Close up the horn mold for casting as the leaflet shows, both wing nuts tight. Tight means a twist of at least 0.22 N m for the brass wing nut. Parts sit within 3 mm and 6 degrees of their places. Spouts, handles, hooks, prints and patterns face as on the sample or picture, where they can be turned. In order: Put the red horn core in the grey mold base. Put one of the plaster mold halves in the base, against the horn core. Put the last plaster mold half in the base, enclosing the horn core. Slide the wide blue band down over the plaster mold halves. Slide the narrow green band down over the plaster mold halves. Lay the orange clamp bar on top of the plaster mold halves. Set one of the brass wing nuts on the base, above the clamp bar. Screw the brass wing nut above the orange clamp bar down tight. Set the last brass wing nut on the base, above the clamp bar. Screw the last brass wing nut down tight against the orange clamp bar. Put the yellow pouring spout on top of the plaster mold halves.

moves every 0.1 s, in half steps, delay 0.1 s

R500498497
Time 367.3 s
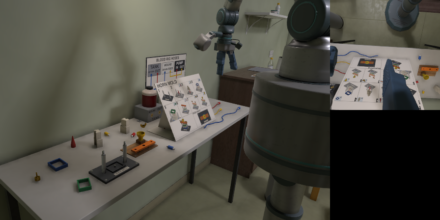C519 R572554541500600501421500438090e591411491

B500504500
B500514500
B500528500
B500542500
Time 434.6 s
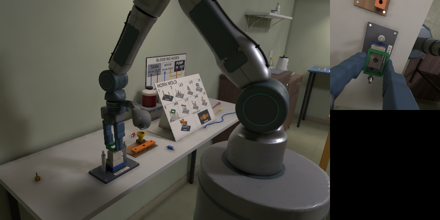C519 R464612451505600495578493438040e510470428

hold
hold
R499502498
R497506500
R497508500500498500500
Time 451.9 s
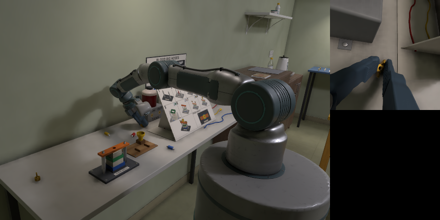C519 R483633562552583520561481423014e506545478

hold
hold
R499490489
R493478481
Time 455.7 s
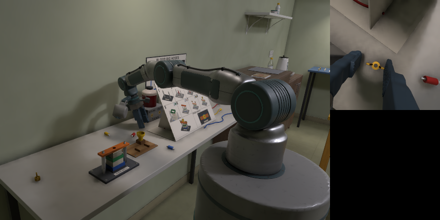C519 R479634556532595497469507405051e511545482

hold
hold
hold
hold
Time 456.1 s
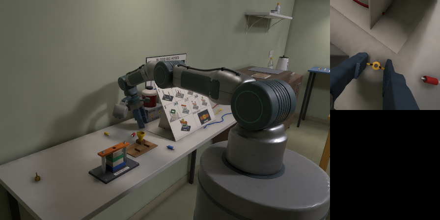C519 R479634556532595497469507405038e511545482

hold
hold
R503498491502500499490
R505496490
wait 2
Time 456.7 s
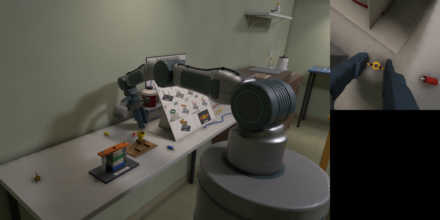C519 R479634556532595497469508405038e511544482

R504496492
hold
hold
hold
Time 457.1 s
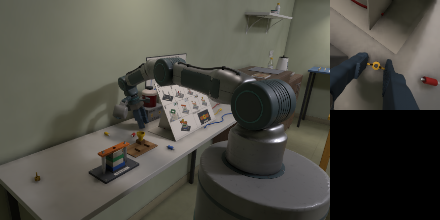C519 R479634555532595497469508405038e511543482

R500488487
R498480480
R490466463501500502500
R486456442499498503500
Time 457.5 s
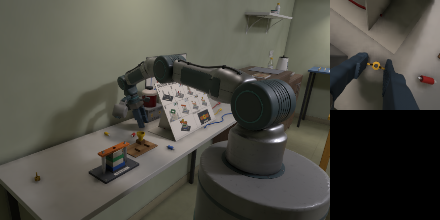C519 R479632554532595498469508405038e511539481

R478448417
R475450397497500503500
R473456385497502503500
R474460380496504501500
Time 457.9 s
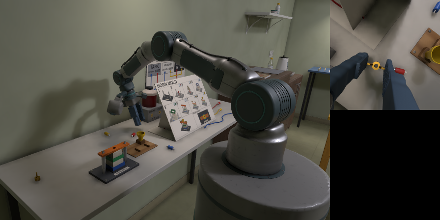C519 R474623538530595497470507405038e508515474

R474464376498506501500
R473466376498508501500
R474466376498508501500
R472468376497508499500
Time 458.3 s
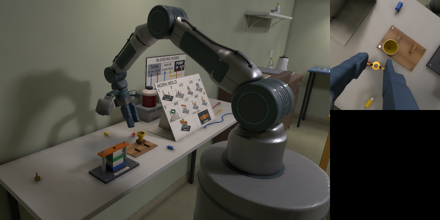C519 R469615513529596496466506406038e506497460

R472468376499508498500
R473466378499508498500
R473466377499506498500
R471466378499504498500
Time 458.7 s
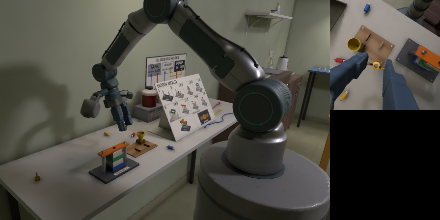C519 R463608486529595494461506408038e504485446

R472468377
R472470377499502498500
R472476379499498498500
R472484386499496498500
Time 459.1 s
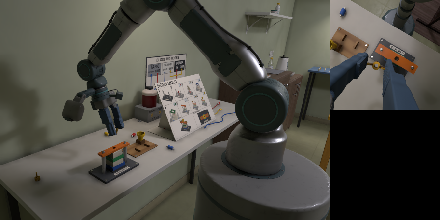C519 R457602461530595494460507409038e503478431

R477504405499496498500
R485524431499496498500
R491532461
R495524483
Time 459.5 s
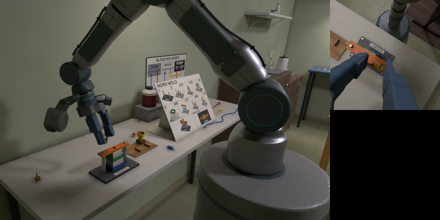C519 R453602441532595496463508408038e499477421

R500512494
hold
hold
hold
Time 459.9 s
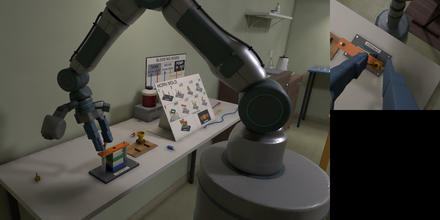C519 R452606438532595495463508407038e497479421

hold
R500500500
R499500503
R497500503
R498500501
hold
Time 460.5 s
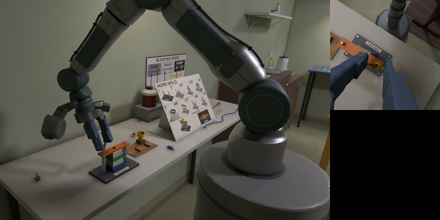C519 R452606439532595495463508407038e497479421

hold
hold
R499502498
R500506500
R502510499501500502500
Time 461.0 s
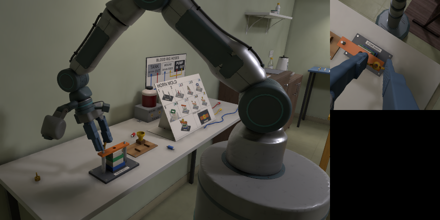C519 R451607439532595495463508407038e497479421

R501510497
R501508497
R501510497
R501510497
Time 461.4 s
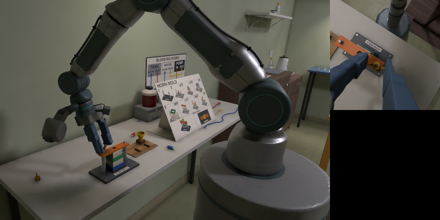C519 R452609439531595495463508407038e496480421

R501510497
R499498498
hold
hold
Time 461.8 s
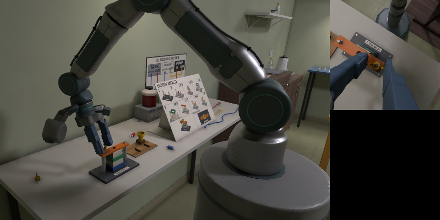C519 R452609439531595495463507408038e496481422

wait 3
R497500499500512500500
R496502500500526500500
R496502500500532500500
R496502500500532500500
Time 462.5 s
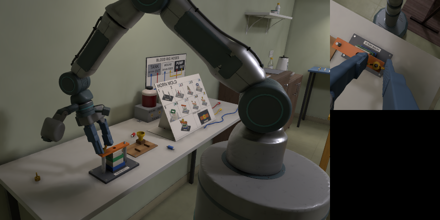C519 R451609440530595492454507411038e496481423

R496502500500532500500
R496502501501532502500
R496502501503532500500
R496502501502532499500
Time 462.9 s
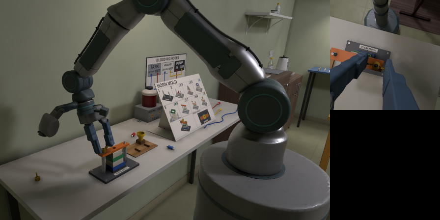C519 R450609440527595485434507425038e496481425

R496502501500532500500
R496502502501530499510
R497502500503518500500
hold
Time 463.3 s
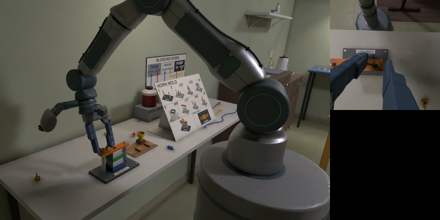C519 R449610440524595479419507442038e497482428

hold
R501498498502500501500
R498496499507500507500
R496492502514500515500
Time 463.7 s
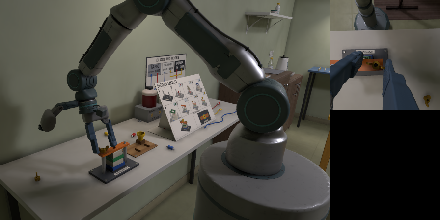C519 R449610441522595479417507445048e497481428

R493490503521502522500
R491490503524502526500
R492490502522500524500
R492490504518500519500
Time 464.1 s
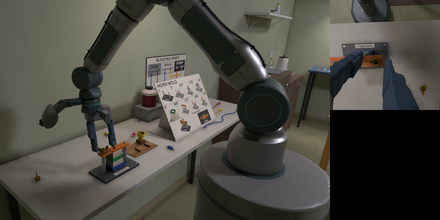C519 R447609441510599490416503446048e503474423

R487494516510500511500
R484498525
R487500520
hold
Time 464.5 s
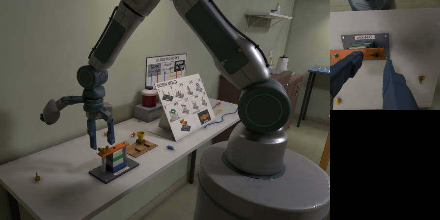C519 R445607445499600500416499446048e505472422

hold
hold
hold
hold
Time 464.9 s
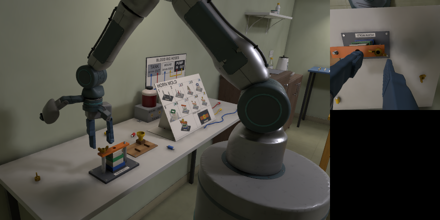C519 R444607446499600500416499446048e505472423

R499500497
R500500496
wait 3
R514498516503506499488
R530498531501512498500
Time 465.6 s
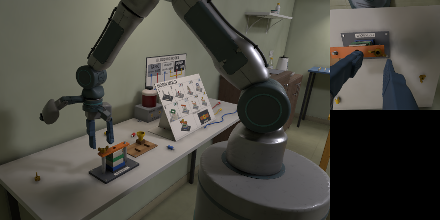C519 R444607446499600500416499446048e505472423

R549498528500514500500
R556500512500514500500
R552498485500516500500
R538498461500516500500
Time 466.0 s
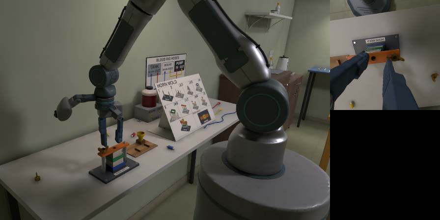C519 R453607451499600500411499454036e509469425

R524500440501514498500
R506500435501514498500
R484500448501514498500
R464500470500514500500
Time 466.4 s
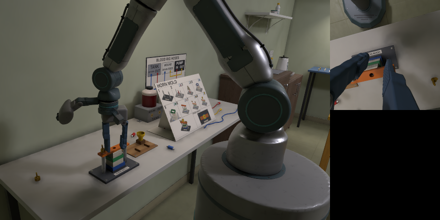C519 R458607440499600501406500466036e512466420

R456500493500514500500
R456500513500514500500
R465500544500514500500
R480500567499514502500
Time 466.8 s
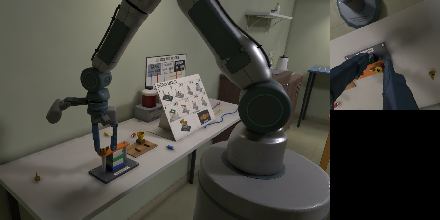C519 R449608440500600501403500477036e507469419

R504500564500514502500
R527498540502514500500
R545498512502514500500
R550498487502516500500
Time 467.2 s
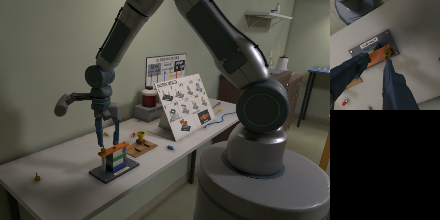C519 R451608452500600501401500487036e508471425

R542498465502516500500
R524500446500514498500
R501500436500512498500
R481500440500514500500
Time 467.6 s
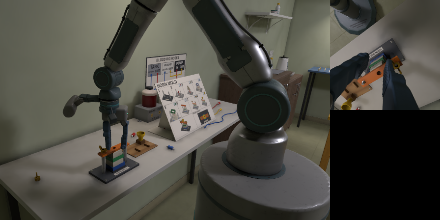C519 R458608444500600501400500499036e511467422

R466500458500514500500
R456500483500514500500
R458500508500514500500
R464500529500514500500
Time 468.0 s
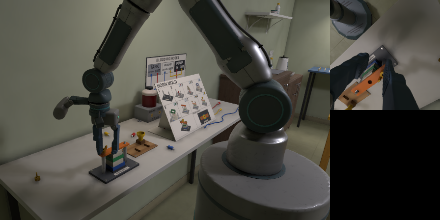C519 R451608437500600501400500510036e508468418

R486498556500514500500
R507500570500514500500
R529498556500514502500
R542498527500514502500
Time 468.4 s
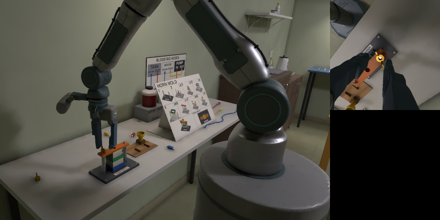C519 R449608448500600501402500519036e506471424

R548498494502514500500
R542498471502516500500
R526500451501516498500
R503500442499514498500
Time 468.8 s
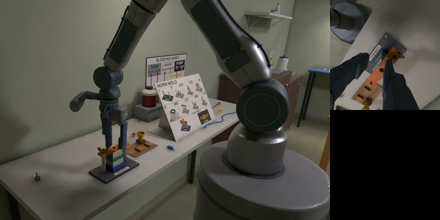C519 R458608448499600501405499532036e511468424

R480500441499512498500
R461500448500514500500
R453500474500514500500
R452500501500514500500
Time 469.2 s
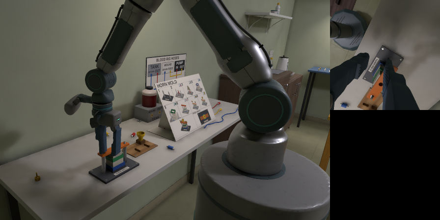C519 R455608438500600501409500541036e509468418

R465500525500514500500
R479500539501514502500
R509498554501514502500
R537498560500514500500
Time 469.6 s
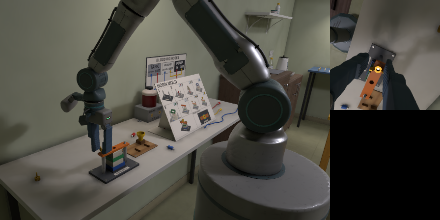C519 R447609443500600501414500551036e505471421

R551498541500514500500
R550498511500514500500
R540498477503514501500
R527500456502514499500
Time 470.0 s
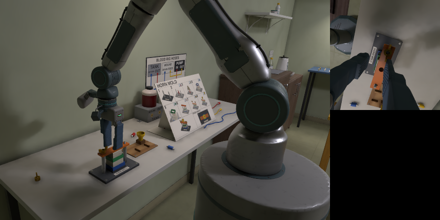C519 R457608450500600500420500560036e510469425

R506500445502514499500
R481500446499514498500
R459500453499514498500
R445500466500514500500
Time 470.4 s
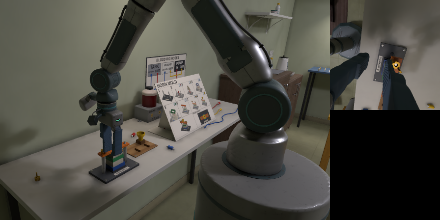C519 R456608440500600501428500569036e510467420

R446500493500514500500
R458500517500514500500
R480500536500516500500
R497498543500514503500
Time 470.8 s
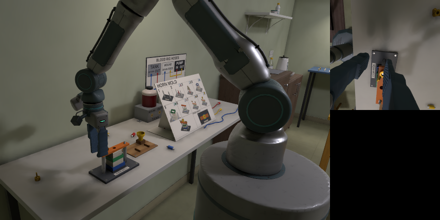C519 R446609440501600501436500577036e505471419

R526498544500508503500
R550498537
R551498519
R540498500
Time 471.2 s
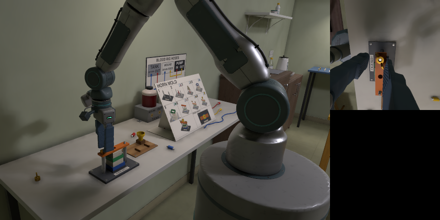C519 R452609449499600500440499580036e507470424

R532500487
R530500477
R527500478
hold
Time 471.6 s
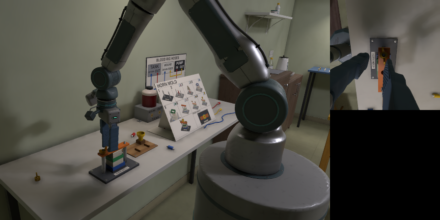C519 R455608449498600502440497580036e510468424

hold
R526500475496514492500
R529500471496524492500
R526500472494518494500
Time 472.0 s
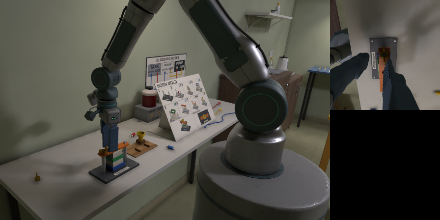C519 R455608449498600503446496584036e511468423

hold
R525500473495500493500
hold
hold
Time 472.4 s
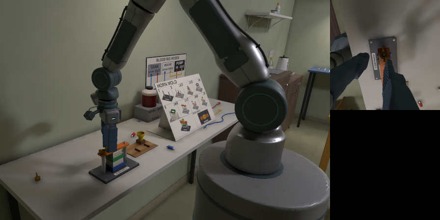C519 R455608449497600503451496587036e511467423

R521500478
R519500483
R514496492
R511492497
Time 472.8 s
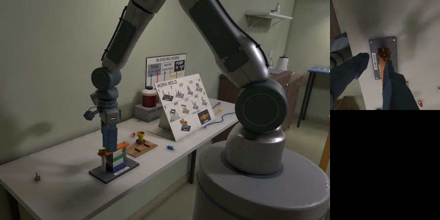C519 R455608449498600503451497587036e511467423

R509492496
R506496494
R504500493
hold
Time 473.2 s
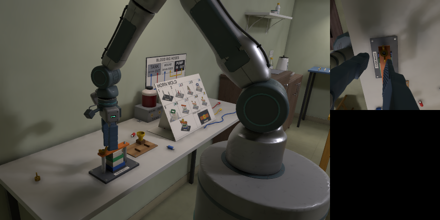C519 R456607449500600501450499587036e511468424

R503498495
R501490494
R494480494
R470470492500498500500
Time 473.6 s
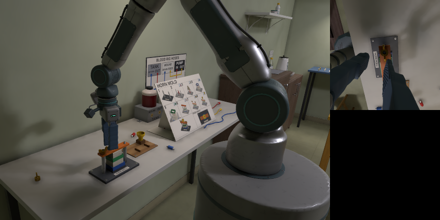C519 R456606449500600501450500587036e511468424

R441474491500496500504
R411492485501494498500
R391512479501494498508
R381526476500494500500
